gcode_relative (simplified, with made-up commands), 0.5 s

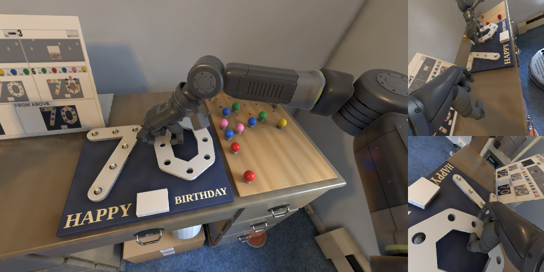R 522 -12 43, 0 0 -100, 17 98 0, 23, tips 17 21 107, 18 73 108, 6 45 63, -10 43 56, -22 42 51. L 440 344 152, 0 0 -100, -47 88 0, 32, tips 16 -15 108, 16 -79 109, 6 -44 74, -10 -40 66, -21 -39 59. Base. Head -15 33. Camera 224 -22 411, 62 -22 -75, -25 -97 8

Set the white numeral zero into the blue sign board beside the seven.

T1 G91 G1 X0.6 Y-1.0 Z-22.7 A-0.7 B-0.8 C0.0 S8.3
T2 G91 G1 X0.0 Y0.0 Z0.0 A0.0 B0.0 C0.0 S31.8
